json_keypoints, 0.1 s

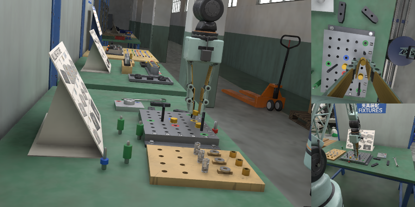R 650 70 74, -1 0 -100, -100 0 1, 23. Camera 945 1316 351, -12 -97 -22, -99 10 10
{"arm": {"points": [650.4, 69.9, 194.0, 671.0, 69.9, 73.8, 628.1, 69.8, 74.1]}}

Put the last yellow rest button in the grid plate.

{"arm": {"points": [650.3, 69.5, 190.8, 669.1, 69.6, 70.8, 631.2, 69.5, 70.8]}}
